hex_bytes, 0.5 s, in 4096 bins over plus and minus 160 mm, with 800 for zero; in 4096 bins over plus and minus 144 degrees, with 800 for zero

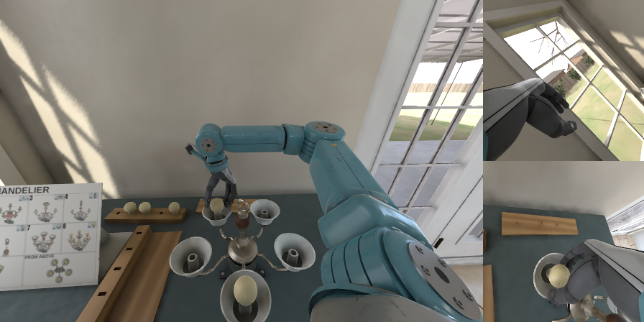R -80 345 418, -31 91 -28, 68 42 61, 57, tips 14 11 124, 21 83 126, 4 83 125. L -621 -159 -229, -47 82 33, 67 57 -47, 30, tips 16 -24 124, 21 -69 125, 4 -69 125. Base. Head -54 25. Camera 540, 0 42 91, 100 0 0

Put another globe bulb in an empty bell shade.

8D670268B7F182E7864918027E480080081C7F98008217FF800800800800800800B12800800800800800800800800800800800800800800
